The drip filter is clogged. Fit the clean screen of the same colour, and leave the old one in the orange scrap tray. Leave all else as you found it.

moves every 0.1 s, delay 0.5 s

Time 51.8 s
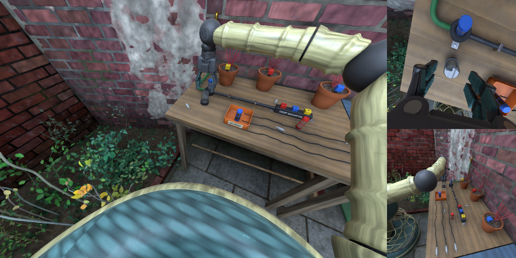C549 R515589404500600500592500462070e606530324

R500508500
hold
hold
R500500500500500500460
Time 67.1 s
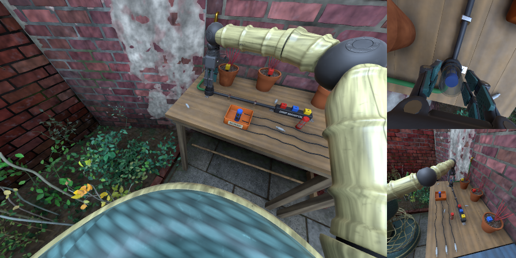C549 R524595429500600500474500404056e593533330

R500501500500449500500
R500500500500448500500
R500500499500449500500
R500500499500459500460
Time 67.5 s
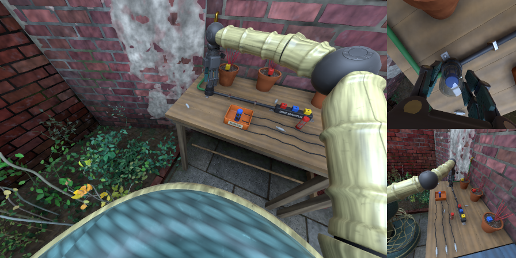C549 R524595429500600500548500412056e595537331

R500499500500481500460
R499499500500506500460e497491499
R499500500500530500460
R500500500500546500490
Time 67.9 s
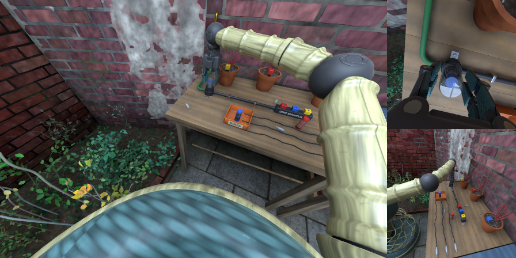C549 R524595429500600500596500471056e596541332

R500500500500551500490e496487498
R500500500500551500490
R500500500500552500500
R500500500500553500500
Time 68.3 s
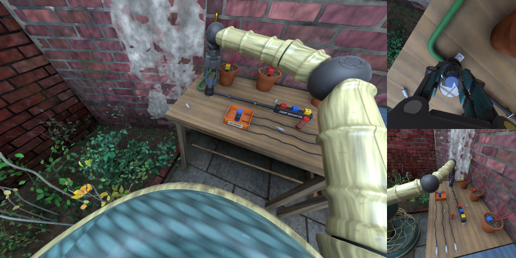C549 R524595429500600500599500486041e595539332

R500500500500553500500
R500500500500553500500
R500500500500553500500
R500500500500553500500
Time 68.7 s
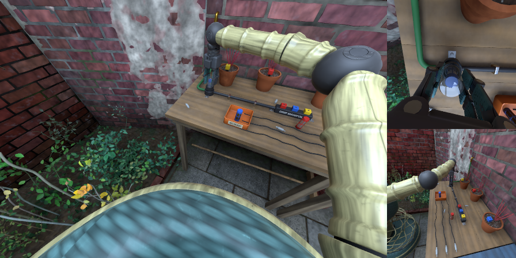C549 R524595429500600500562500422041e594534331

R500500500500554500500
R500500500500554500500
R500500500500553500500
R500500500500553500500
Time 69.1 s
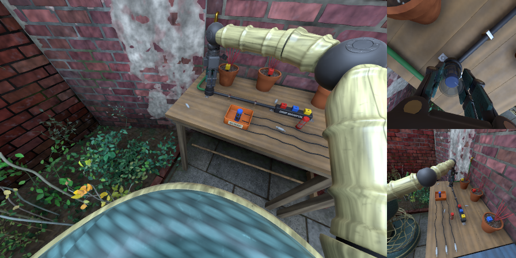C549 R524595429500600500488500401041e592529330

R500500499500553500500e490485498
R500500499500554500500
R500500499500554500500
R500500499500553500500
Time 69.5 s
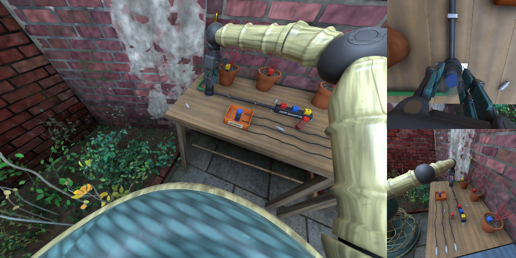C549 R524595429500600500420500440041e590525329

R500500499500553500500
R500500500500554500500e486484496
R500500500500554500500
R499500499500555500500
